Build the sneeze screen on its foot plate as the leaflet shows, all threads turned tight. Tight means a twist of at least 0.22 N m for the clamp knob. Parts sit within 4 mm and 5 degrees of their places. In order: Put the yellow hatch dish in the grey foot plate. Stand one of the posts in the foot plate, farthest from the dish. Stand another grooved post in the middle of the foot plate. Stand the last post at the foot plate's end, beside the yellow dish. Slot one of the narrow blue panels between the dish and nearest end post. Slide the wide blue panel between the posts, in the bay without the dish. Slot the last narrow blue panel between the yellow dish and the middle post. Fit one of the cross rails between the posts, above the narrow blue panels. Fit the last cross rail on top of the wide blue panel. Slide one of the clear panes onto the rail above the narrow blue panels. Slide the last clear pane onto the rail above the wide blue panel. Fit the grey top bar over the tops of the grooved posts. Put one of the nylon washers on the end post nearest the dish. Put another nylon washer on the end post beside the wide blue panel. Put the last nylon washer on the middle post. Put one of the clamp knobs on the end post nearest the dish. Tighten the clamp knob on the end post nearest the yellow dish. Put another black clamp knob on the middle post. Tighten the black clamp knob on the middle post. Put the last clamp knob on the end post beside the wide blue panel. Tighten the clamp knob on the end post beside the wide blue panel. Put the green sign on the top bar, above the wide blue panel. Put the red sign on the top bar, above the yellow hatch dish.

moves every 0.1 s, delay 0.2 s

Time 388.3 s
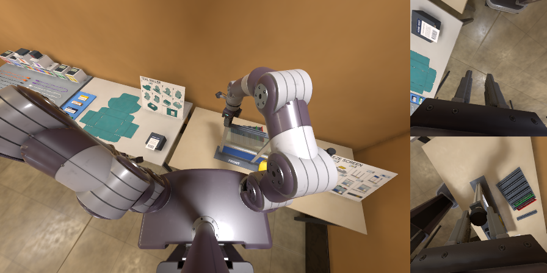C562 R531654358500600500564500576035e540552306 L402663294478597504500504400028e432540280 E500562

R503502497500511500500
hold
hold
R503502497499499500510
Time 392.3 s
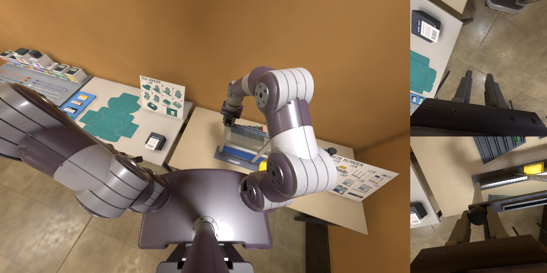C562 R531654357500600499590500456035e540551306 L402662294478597504500504400028e431540280 E500562

R504500498500555499500
R504500498500555499500
R504500498499554499500
R504500497499555499500
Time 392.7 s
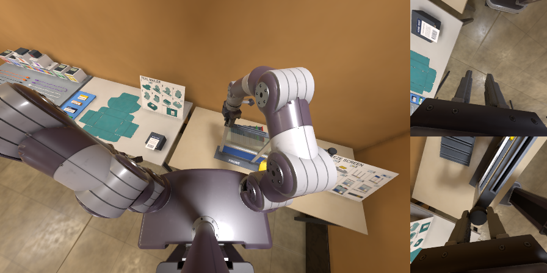C562 R531654357500600500528500404035e540550306 L402662294478597504500504400028e432540280 E500562

R504499497499555499500
R504499497499555499500
R504499497500555499500
R504499497500555499500
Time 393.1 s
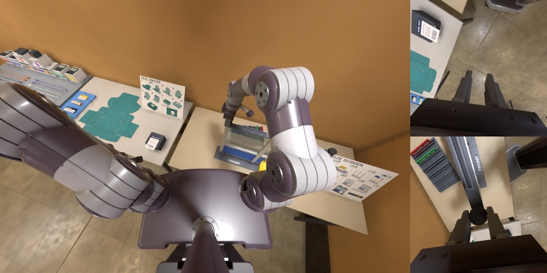C562 R531654357500600500448500414035e540550306 L402662294478597504500504400028e432539279 E500562

R504499497500555499500
R504499497499555499500
R504499497499555499500
R503499497500554499500
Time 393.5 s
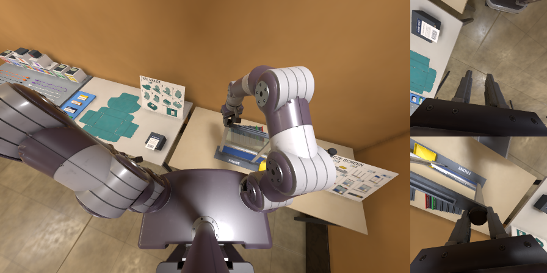C562 R531654357500600500405500469034e540550306 L402662294478597504500504400028e432539279 E500562

R503499498500555499500
R503499498500555498500
R502499498500555498500
R502499498500555499500
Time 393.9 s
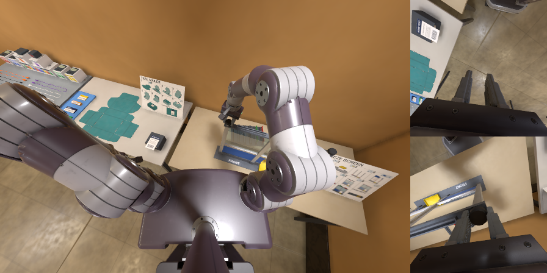C562 R531654357499600500413500549034e540550306 L402662294478597504500504400028e432540279 E500562

R502499498500555499500
R502499498500554499500
R501499498500553500500
R501499499500555500500
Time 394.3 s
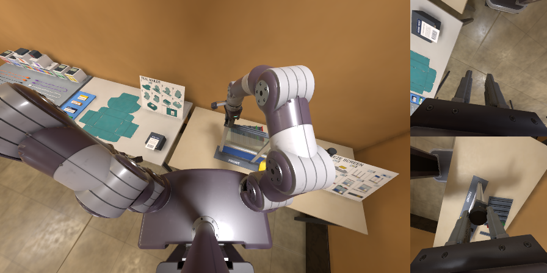C562 R531654357500600500489500599035e539550306 L402662294478597504500504400028e431540280 E500562

R501499499500554499500
R501499499500554499500
R501499499500550499500
R502499499501532499500
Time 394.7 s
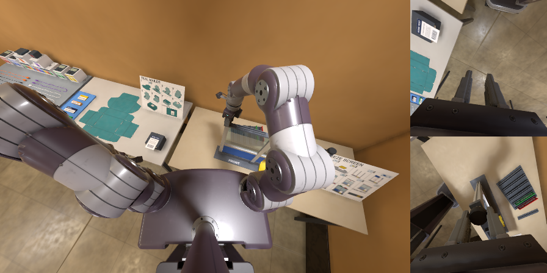C562 R531654357500600499565501576035e539550307 L402662294478597504500504400028e431540280 E500562

hold
hold
hold
R502500498500498500510
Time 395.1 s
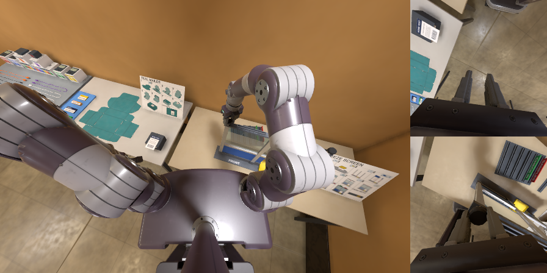C562 R531654357500600499593500537034e540550307 L402662294478597504500504400028e431540280 E500562

R502500498500493500500
R501500499500475500500
R501500499500456500500
R501499499500447500500
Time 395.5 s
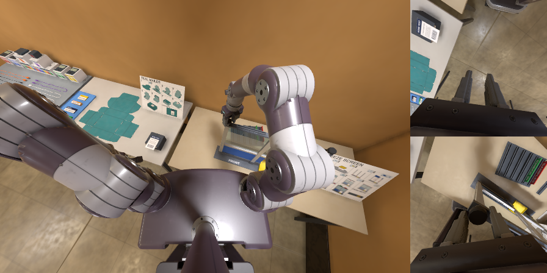C562 R531654357500600499589501546044e539550307 L402662294478597504500504400028e431540280 E500562

R500499499500446501500
R500499499500446501500
R501500499500446501500
R501499499500446501500
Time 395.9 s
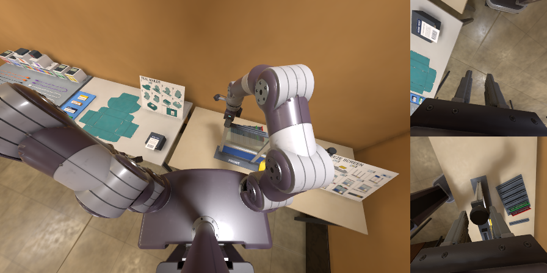C562 R531654357500600499530501595044e539550307 L402662294478597504500504400028e431540280 E500562

R501499499500446501500
R501499499500446500500
R500500499500447500500
R500500500500446501500
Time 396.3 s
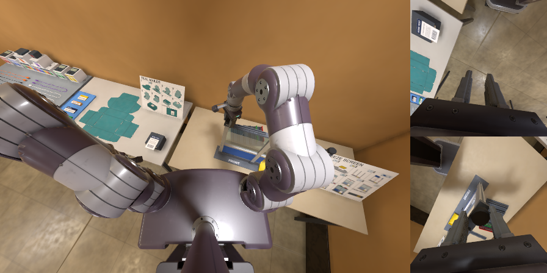C562 R531654357500600499450501587044e539549307 L402662294478597504500504400028e431540280 E500562

R501499500500446501500
R501499499500446501500
R501499499500446500500
R501499499500446500500
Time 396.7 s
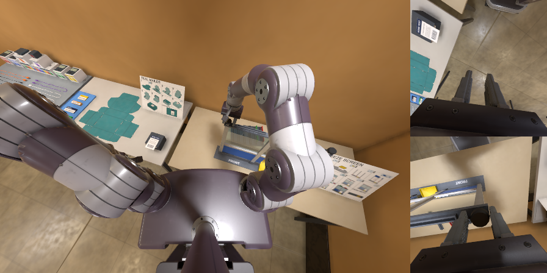C562 R531654357500600500403500523044e539549307 L402662294478597504500504400028e431540280 E500562

R500500499499447501500
R500500499499446501500
R501499499500447500500
R501499499500446500500
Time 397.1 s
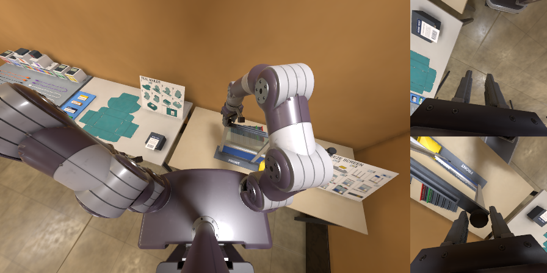C562 R531654357500600499417499444044e539549308 L402662294478597504500504400028e431540280 E500562

R501499499500446501500
R501499499500447501500
R501499499500446501500
R500500499500446501500
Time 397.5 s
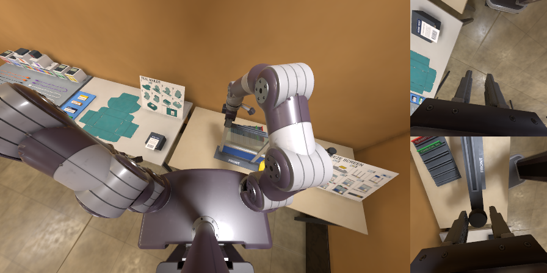C562 R531654357500600499484499401044e539549308 L402662294478597504500504400028e431540280 E500562

R500500499500446501500
R501500499500446501500e500502498
R501499499500446500500
R501499499500446500500
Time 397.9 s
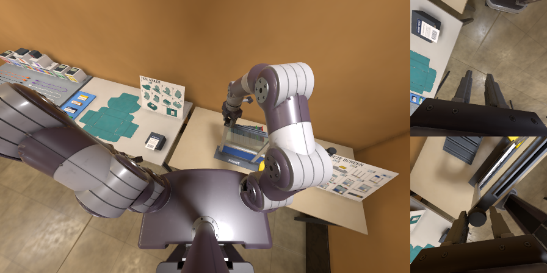C562 R531654357500600499562499421044e539549308 L402662294478597504500504400028e431539280 E500562

R501499499500450501486
R501499499500471501500
R502499498500496500500
R502499498500524500500
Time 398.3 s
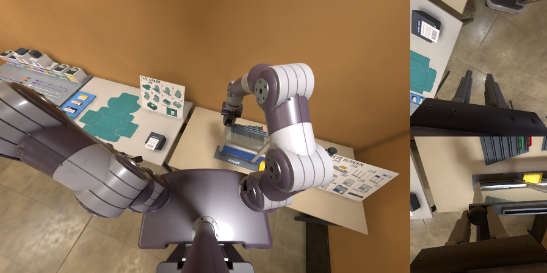C562 R531654357500600499599500485035e539549307 L402662294478597504500504400028e431539280 E500562

R502499498500545500493
R503499499501553499504
R503499499500555499500
R503499498500555499500
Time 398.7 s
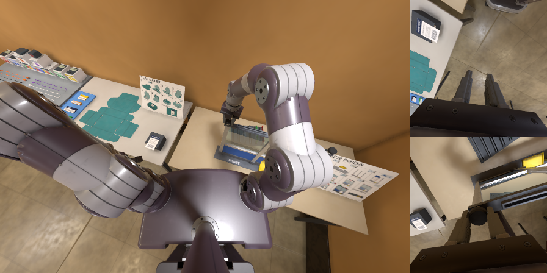C562 R531654357500600499584500446035e540549307 L402662294478597504500504400028e432539280 E500562

R504499497500555499500
R504499497500556499500
R504499497500555499500
R504499497500555499500
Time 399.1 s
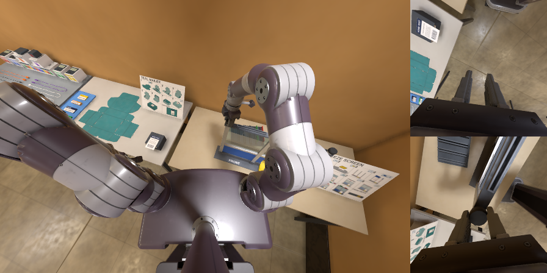C562 R531654357500600500517500402035e540549307 L402662294478597504500504400028e432539279 E500562

R504499497499555499500
R504499497499555499500
R504499497499555499500
R504499497500555499500
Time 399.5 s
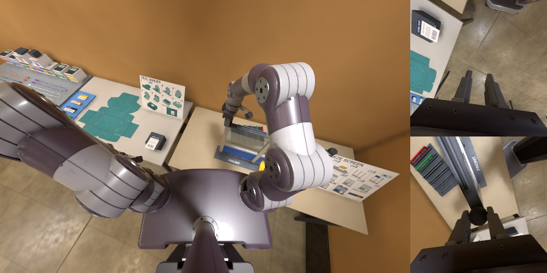C562 R531654357500600500440500420035e540549307 L402662294478597504500504400028e432539279 E500562

R504499497500556499500
R504499497500556499500
R504499497499555499500
R503499497499555499500
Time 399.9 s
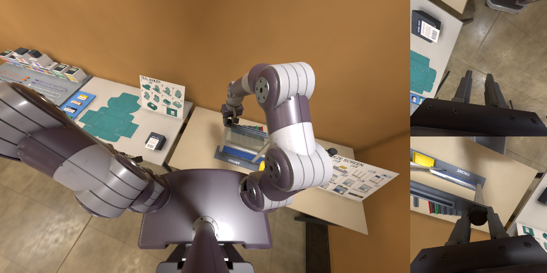C562 R531654357500600500400500490035e540549307 L402662294478597504500504400028e432539279 E500562

R503499498500555499500
R503499498500555499500
R502498498500555499500
R502498498500555499500
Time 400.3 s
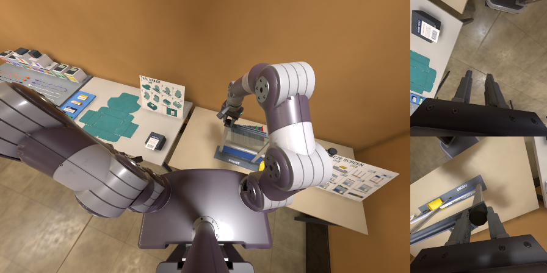C562 R531654357499600500425500566035e540549307 L402662294478597504500504400028e432539280 E500562

R502498498500555499500
R502498498500555499500
R501498498500555499500
R501498498500555499500
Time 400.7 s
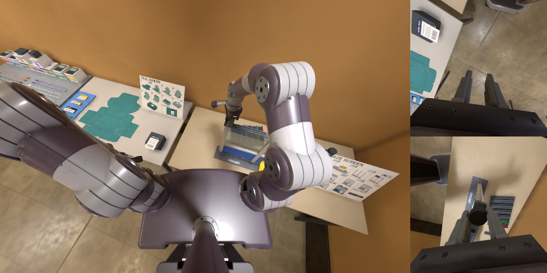C562 R531654357500600500498500600035e539548307 L402662294478597504500504400028e431539280 E500562

R501498498500554499500
R501498499500554499500
R501498499500551499500
R502498499501532499500
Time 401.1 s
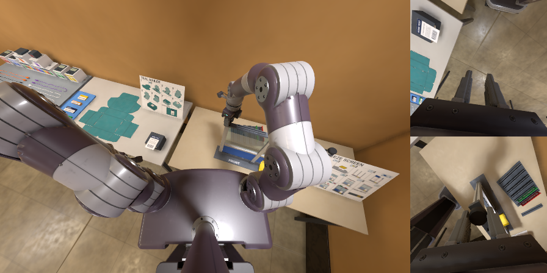C562 R531654357500600499572501569035e539548308 L402662294478597504500504400028e431539280 E500562

hold
hold
R502498498500500500500
hold
